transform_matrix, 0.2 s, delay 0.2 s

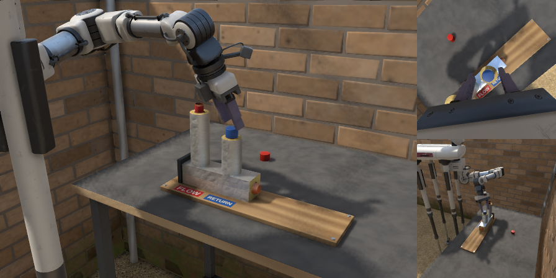R 467 -427 193, 24 -31 -92, -79 -61 0, 52. Base. Camera -423 -567 483, 92 20 -35, 21 -98 -2
matrix: 0.560 -0.793 0.239 0.467 -0.731 -0.609 -0.309 -0.427 0.390 -0.002 -0.921 0.193; gripper: 0.052
base: 0.000 0.000 0.000

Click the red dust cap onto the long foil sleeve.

matrix: 0.582 -0.774 0.249 0.535 -0.713 -0.633 -0.302 -0.445 0.391 -0.002 -0.920 0.195
